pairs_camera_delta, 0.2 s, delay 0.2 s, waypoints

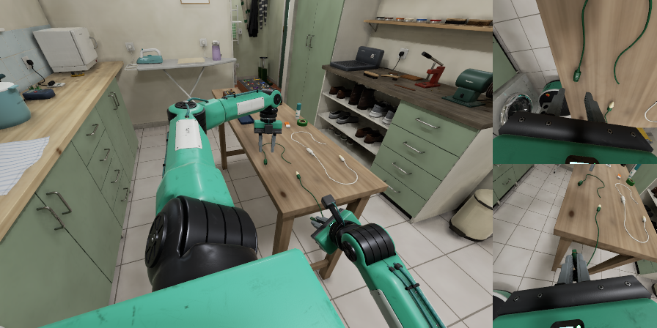R 212 174 623, -13 6 99, 77 -63 14, 9. L 86 -63 897, -2 93 37, 100 2 0, 40. Camera 566, 0 -80 -60

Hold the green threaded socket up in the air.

R: position x=+0 y=+0 z=+0 rotation rx=+0.1 ry=+0.0 rz=+0.0 grip=-9 | L: position x=-5 y=+1 z=+20 rotation rx=+0.6 ry=+1.5 rz=+0.0
